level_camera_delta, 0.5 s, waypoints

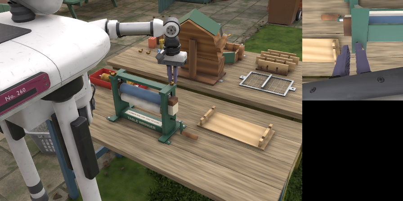R 55 576 1075, 0 100 0, -92 0 40, 12. Base. Camera 1636, -3 53 85, 100 6 0

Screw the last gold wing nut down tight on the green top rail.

R496512520500492500518 B500500500
